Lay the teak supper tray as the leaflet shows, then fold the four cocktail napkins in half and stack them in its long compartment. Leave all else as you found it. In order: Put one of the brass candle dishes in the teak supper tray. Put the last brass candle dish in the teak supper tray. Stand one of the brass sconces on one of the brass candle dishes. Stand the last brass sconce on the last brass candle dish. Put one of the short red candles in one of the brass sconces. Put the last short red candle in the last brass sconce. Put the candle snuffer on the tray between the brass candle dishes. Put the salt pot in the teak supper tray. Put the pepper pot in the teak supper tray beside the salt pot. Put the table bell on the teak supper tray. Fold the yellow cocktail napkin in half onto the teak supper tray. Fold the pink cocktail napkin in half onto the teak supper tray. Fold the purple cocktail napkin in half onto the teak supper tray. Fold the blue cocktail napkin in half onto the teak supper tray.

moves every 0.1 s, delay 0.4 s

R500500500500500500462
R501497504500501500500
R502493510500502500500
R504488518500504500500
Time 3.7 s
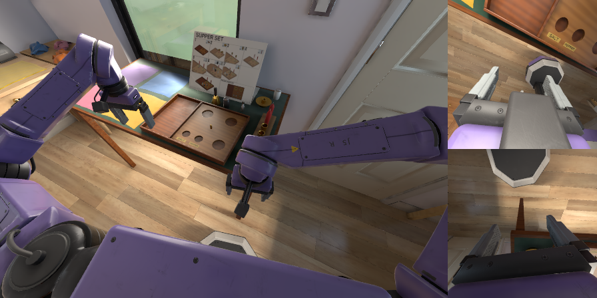C554 R514616292500600500402500519094e593535278 L421595348500600500598500481094e374571286 E511554

R506483526500505500500
R508482535500507500500
R509483543500508500500
R511487550500509500500
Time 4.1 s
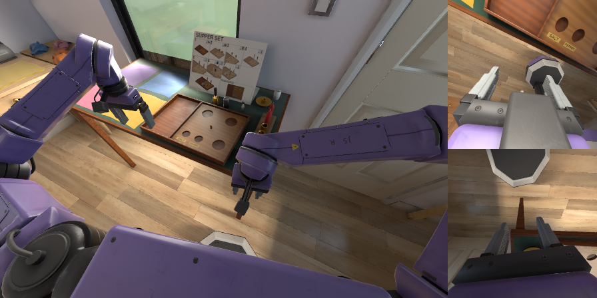C554 R515615294500600500402500520056e593535278 L421595348500600500598500481094e374571286 E511554

R512492554500509500500
R512496555500509500500
R512498554501508500500
R511499550501507500500
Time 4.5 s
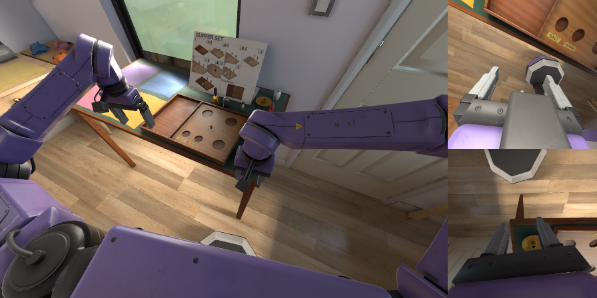C554 R517610304500600500404500527056e594534277 L421595348500600500598500481094e374571286 E511554

R510500545501506500500
R509500537501506500500
R507500529
R505500520501503500500
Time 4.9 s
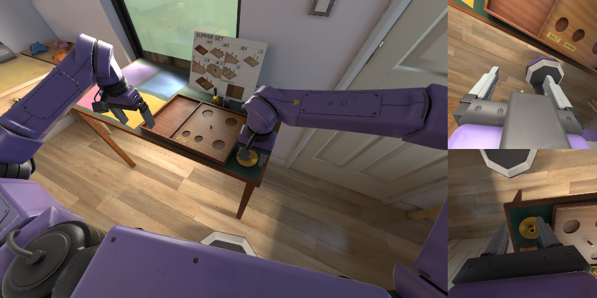C554 R521609321500600499407500536056e592535279 L421595348500600500598500481094e374571286 E511554

hold
R501500505
hold
hold
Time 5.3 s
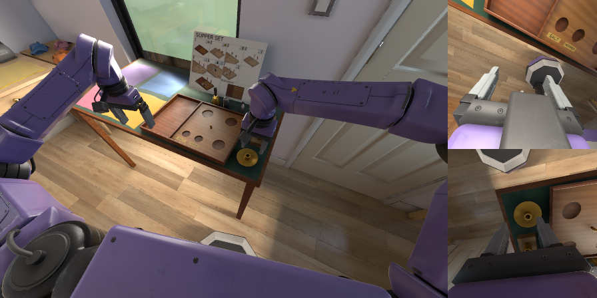C554 R523609332500600500409500541056e589537282 L421595348500600500598500481094e374571286 E511554

R500501500500500500489
R499507501
R499516503
R498525504
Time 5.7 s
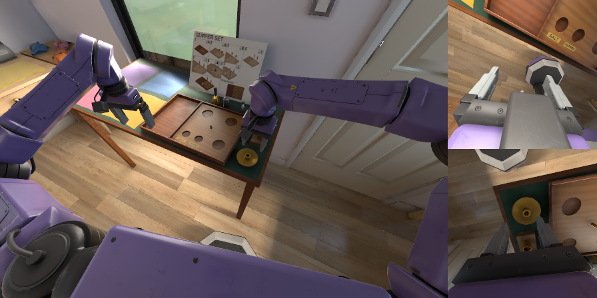C554 R524609334500600500409500542056e588538283 L421595348500600500598500481094e374571286 E511554

R497532506
R497535506
R497535506
R498530505
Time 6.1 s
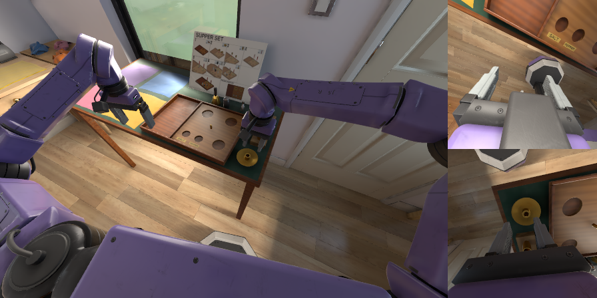C554 R523611335500600500409500542045e588538283 L421595348500600500598500481094e374571286 E511554

R498524503
R498516502
hold
hold
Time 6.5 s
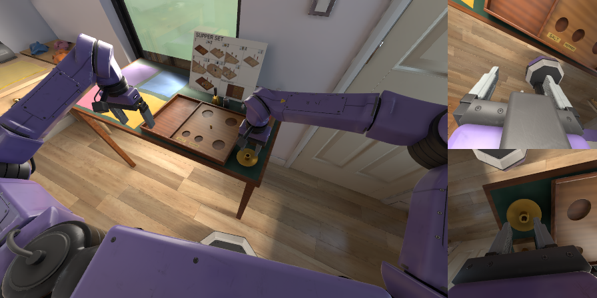C554 R522622336500600500409500542045e587543287 L421595348500600500598500481094e374571286 E511554

hold
hold
R500507500500500500491
R500513500
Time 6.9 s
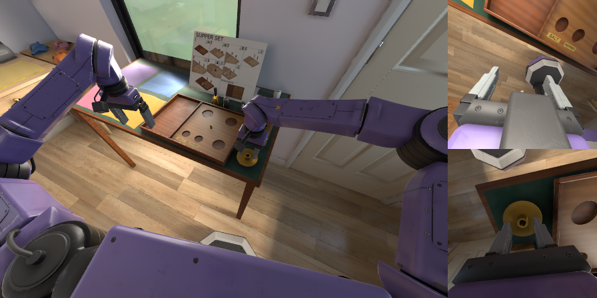C554 R522627337500600500409500542045e586546289 L421595348500600500598500481094e374571286 E511554

R500519500
R500519500
R500514500
hold
hold
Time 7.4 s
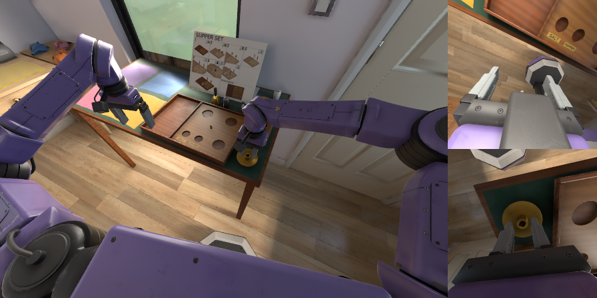C554 R522628337500600500409500542036e586547289 L421595348500600500598500481094e374571286 E511554

hold
hold
R501500500500500500464
hold
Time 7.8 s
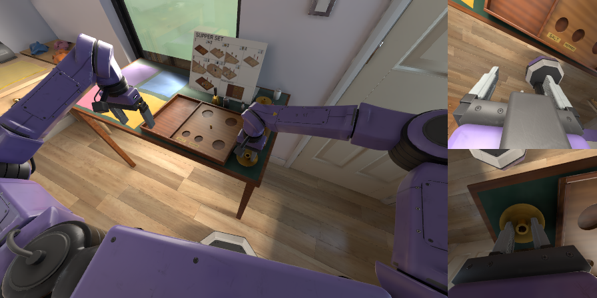C554 R522633337500600500409500542036e585549290 L421595348500600500598500481094e374571286 E511554

hold
hold
hold
hold
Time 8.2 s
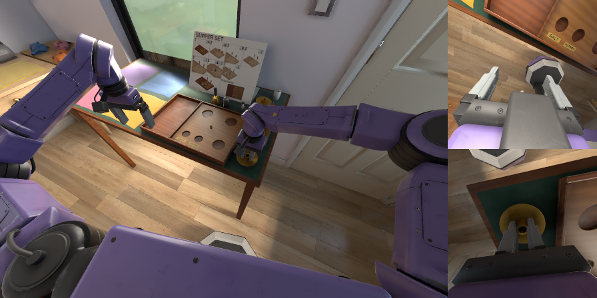C554 R522633337500600500409500542022e585550290 L421595348500600500598500481094e374571286 E511554

R500492500
R500484500
R499473499
R498466498500499500500
R495459497500497500500
R493457495500495500500
R491458494500494500500
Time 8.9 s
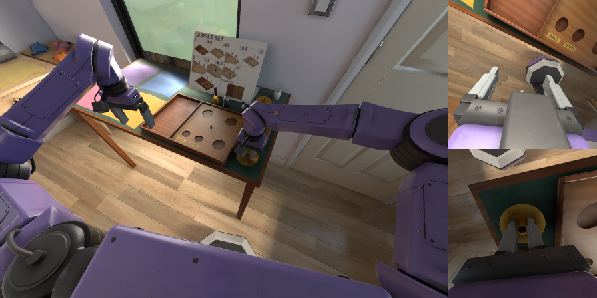C554 R522631337500600500409500542023e585549290 L421595348500600500598500481094e374571286 E511554

R490463493500494500500
R490470493500494500500
R491477494500495500500
R494485496
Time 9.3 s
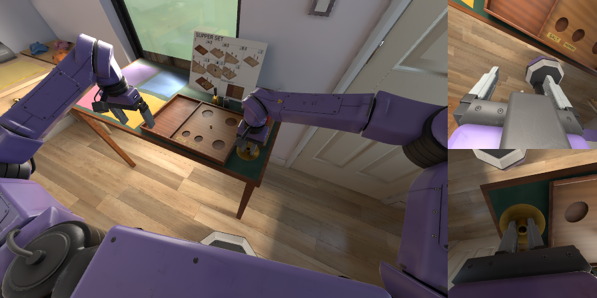C554 R521619336500600500408500540023e586544287 L421595348500600500598500481094e374571286 E511554

R497491498500498500500
hold
hold
hold
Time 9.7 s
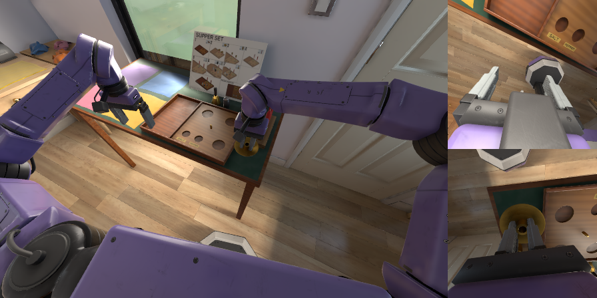C554 R518610334500600500406500534023e584539286 L421595348500600500598500481094e374571286 E511554

E502500
E515498
E540493
E573488
E607482
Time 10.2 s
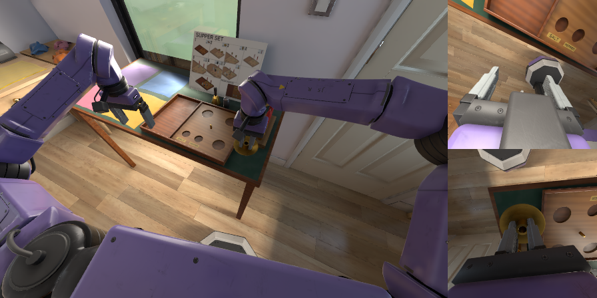C554 R517609334500600500406500533023e584538285 L421595348500600500598500481094e374571286 E511554

E634478
E652475
E659474
E655475
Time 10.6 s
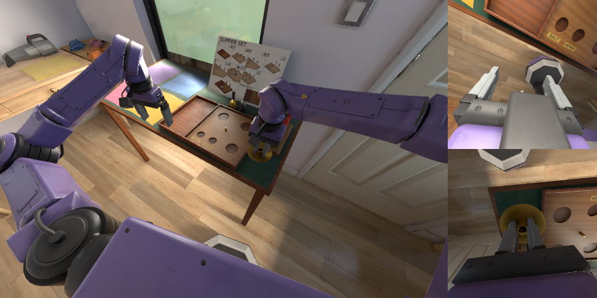C552 R534609329500600500413500549023e592539269 L442596359500600500593500464094e385572306 E521552

E640478
E615482
E582487
hold
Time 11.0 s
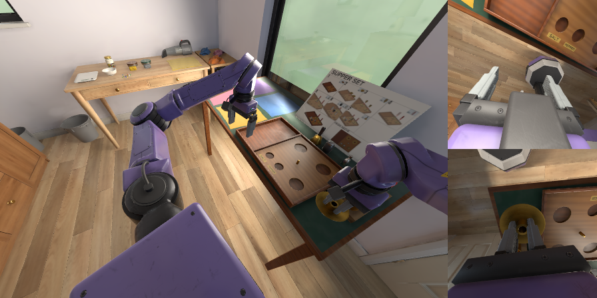C546 R582611289500600500457500590023e595540207 L525598367500600500556500417094e447574356 E556547

hold
hold
hold
hold
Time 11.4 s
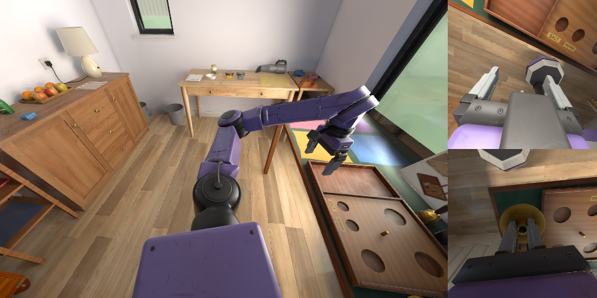C542 R599612243500600500502500600023e573542164 L583599339500600500512500401094e509575364 E583542

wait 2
R500498500 L500498500
R500493500e499490502 L500493500e500493500
R500484500e499481502 L500484500e500485500
R500474500e499472502 L499474499e500475500
R499466500e499468501 L499467499e501469500
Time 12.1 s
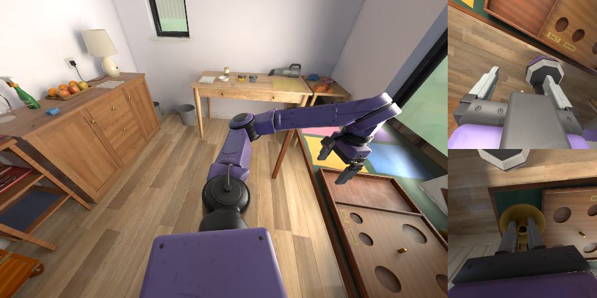C542 R599612238500600500507500600023e570542161 L588599335500600500507500400094e515575363 E586542

R499463500e498466501 L499464499e501467500
R499464500e498467500 L500465500e501468500
R500467500e499469500 L500468500e501470500
R500471500e501471500 L500471500e500471500
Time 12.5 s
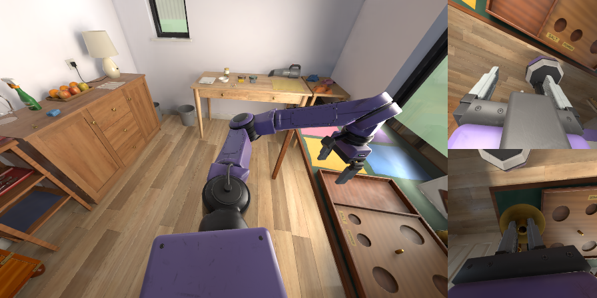C542 R599612238500600500507500600023e569541161 L588599335500600500507500400094e515575363 E586542

R500477500e502474501 L500477500e498473501
hold
hold
hold
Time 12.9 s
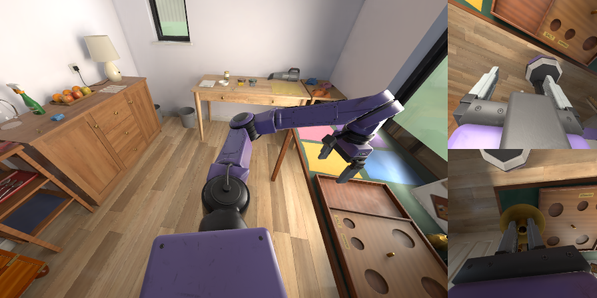C542 R599611238500600500507500600023e569540161 L588598334500600500507500400094e516575363 E586542

hold
hold
B500500502
B500500509
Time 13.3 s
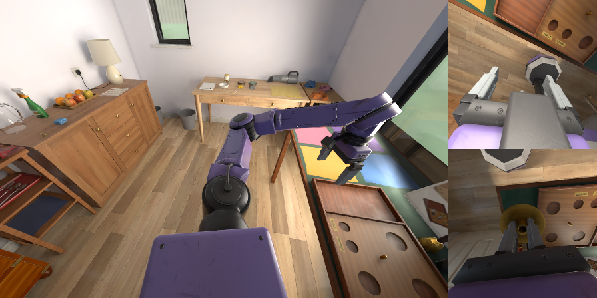C542 R599613238500600500507500600023e570541162 L588599335500600500507500400094e515575363 E586542

B500500518
B500500529
L499500502 B500500537
R499499501 B500500546
R499499501 L498500501 B500500554
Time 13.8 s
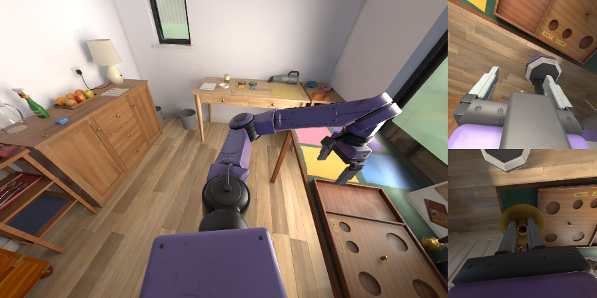C542 R599613238500600500507500600023e569541162 L588599335500600500507500400094e515575364 E586542

B500500562
B500500568
B500500573
R499499501 L499499501 B500500578
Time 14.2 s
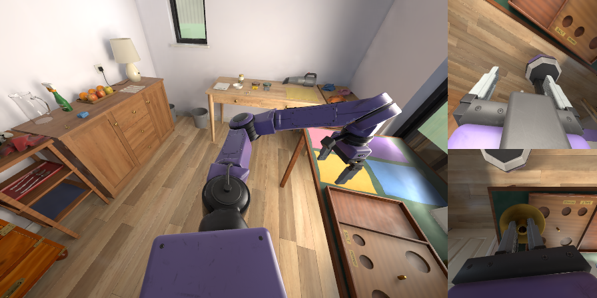C542 R599613238500600500507500600023e569541161 L588599335500600500507500400094e515575363 E586542

B500500582
B500500585
B500500587
L499500500 B500500588
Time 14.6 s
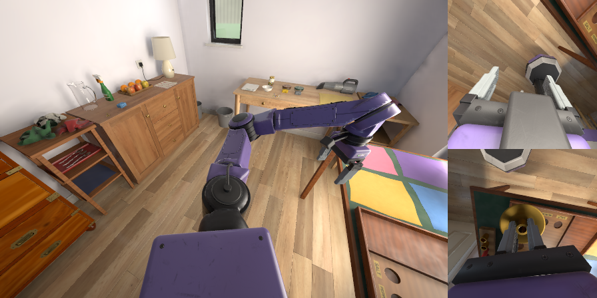C542 R599613239500600500507500600023e569541162 L587599335500600500507500400094e515575363 E586542

R500499500 B500500588
B500500587
B500500584
B500500581
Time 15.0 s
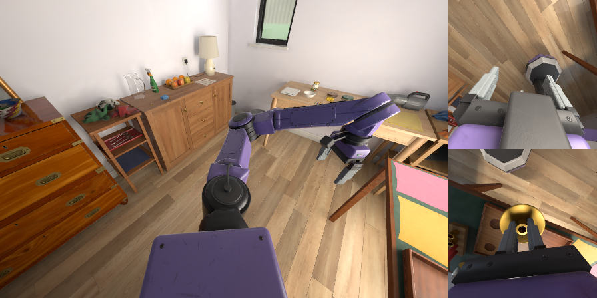C542 R599613239500600500507500600022e569541162 L587599335500600500507500400094e514575363 E586542

B500500576
B500500571
L500499499 B500500565
B500500558
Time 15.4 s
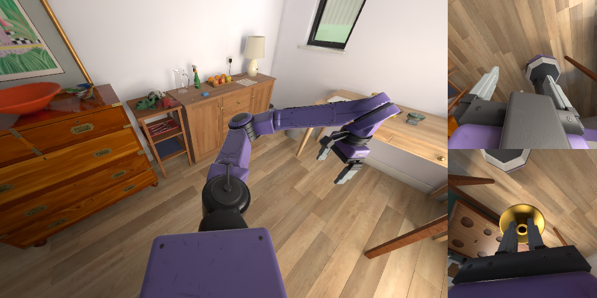C542 R599613239500600500507500600022e569541162 L587599335500600500507500400094e514575363 E586542

R500499499 B500500550
B500500542
R500499498 B500500533
L501500498 B500500524
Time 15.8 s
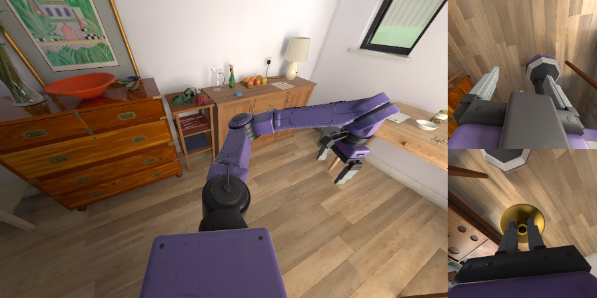C542 R599613239500600500507500600022e570541162 L587599335500600500507500400094e514575363 E586542

B500500514
R500499498 B501500506
B509500501
B521500499
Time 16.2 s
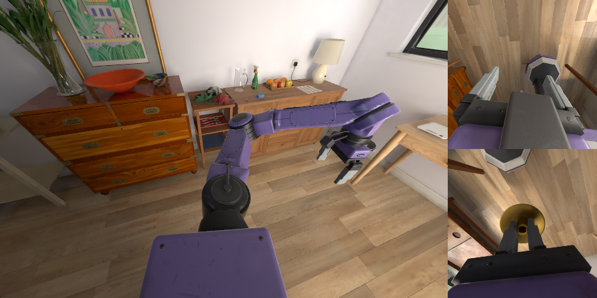C542 R599613239500600500507500600022e570541162 L587599335500600500507500400094e515575363 E586542

B535500499
L505502500 B547500499
B557500499
B563500499
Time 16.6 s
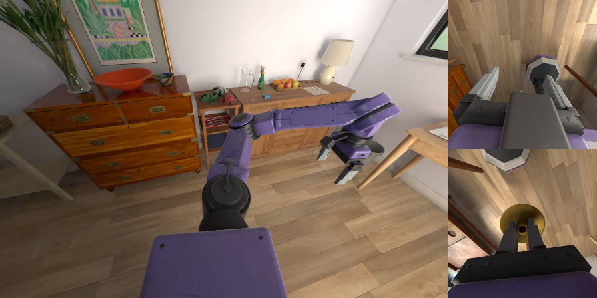C542 R600612238500600500507500600022e570541161 L588599335500600500507500400094e516575363 E586542

B567500499
B567500500
B565500500
B559500500
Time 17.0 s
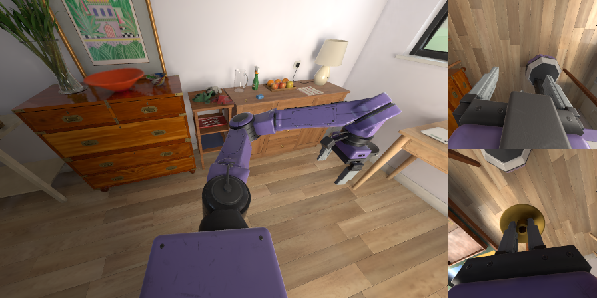C542 R599612238500600500507500600022e570541161 L588599334500600500507500400094e515575363 E586542

B551500499
B540500499
B527500500
B514500500
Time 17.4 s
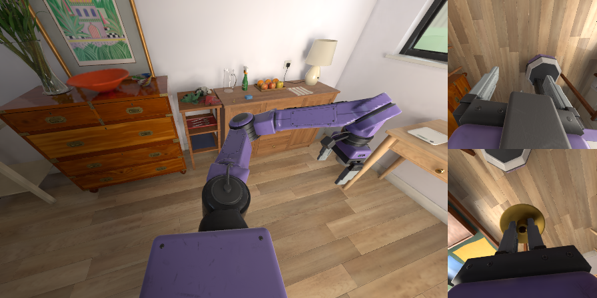C542 R599613238500600500507500600022e569541161 L587599334500600500507500400094e515575363 E586542

B505500497
B503500491
B505500482
B508500473
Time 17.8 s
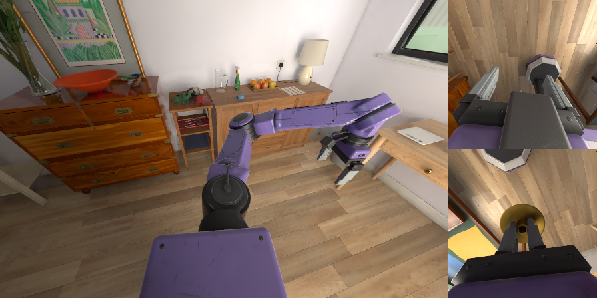C542 R599613238499600500507500600022e568541161 L587600335499600500507500400094e514575363 E586542

L504501499 B511500465
R501500498 B514499458
B517499450
L500499498 B519499444
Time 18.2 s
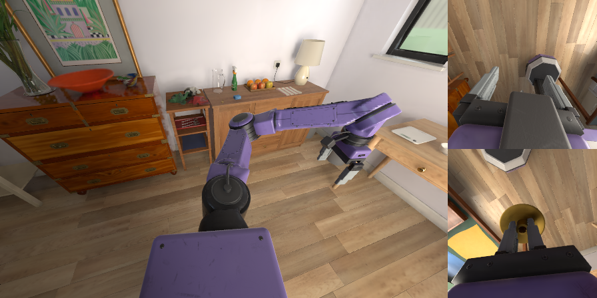C542 R600612238500600500507500600022e570541161 L588599334500600500507500400094e516575363 E586542

B521499438
R501500499 L501500498 B523498431
B525498426
B527498423
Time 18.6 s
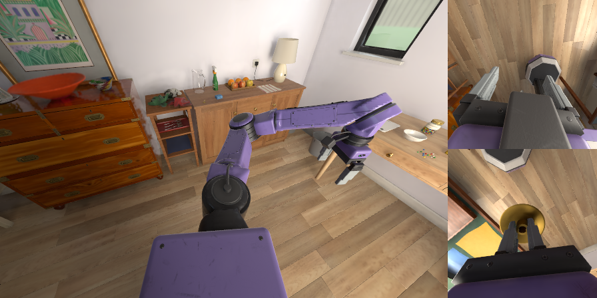C542 R599612238500600500507500600022e570541161 L588599334500600500507500400094e516575363 E586542

B528498420
B529498415
R500499499 B529498413
B530497412
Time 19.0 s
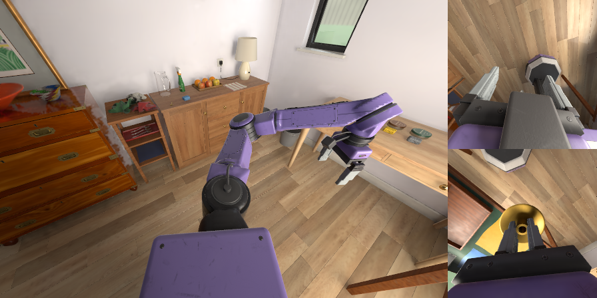C542 R599612238500600500507500600022e569541161 L588599334500600500507500400094e516575363 E586542

L500499499 B530497410
B530497411
B530497414
B529497416
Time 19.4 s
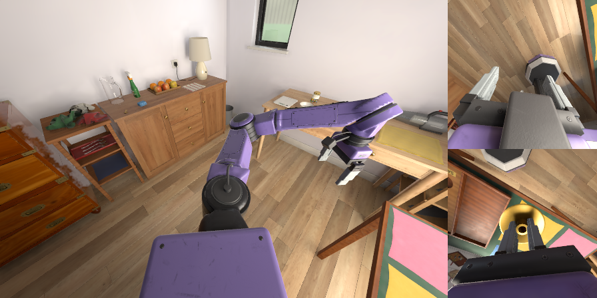C542 R599613238500600500507500600022e569541161 L588599334500600500507500400094e515575363 E586542

B528498418
B527498422
B526498425
B524498428
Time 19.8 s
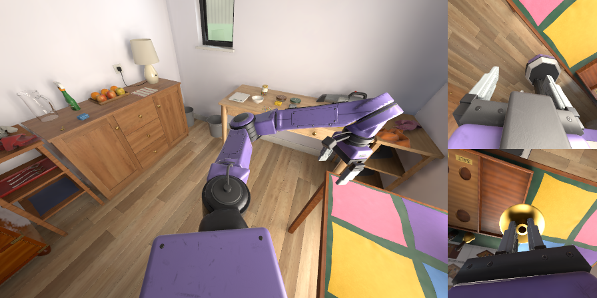C542 R599613238500600500507500600022e569541161 L588599334500600500507500400094e515575363 E586542

B522498434
B520498441
B518499448
L498500501 B515499456
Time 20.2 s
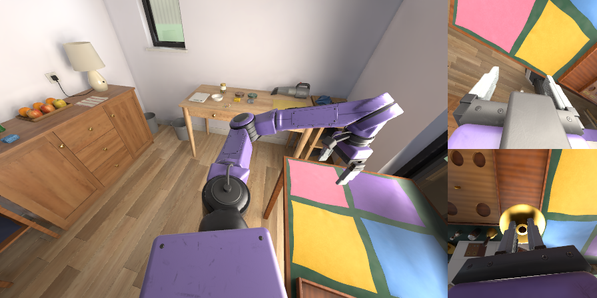C542 R599612238500600500507500600022e569541161 L588599334500600500507500400094e516575363 E586542

R499499501 B513499462
B510499469
R499499501 B507499477
B504499486
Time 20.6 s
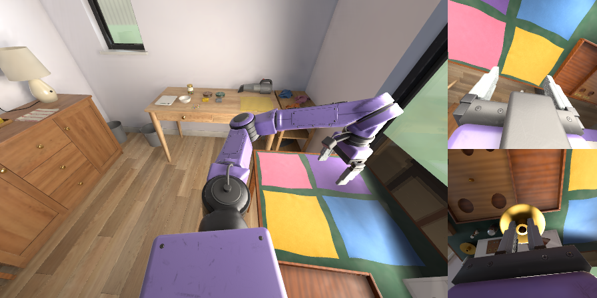C542 R599613238500600500507500600022e569541161 L588599334500600500507500400094e515575363 E586542

R498499502 L497499501
hold
R499499501
hold
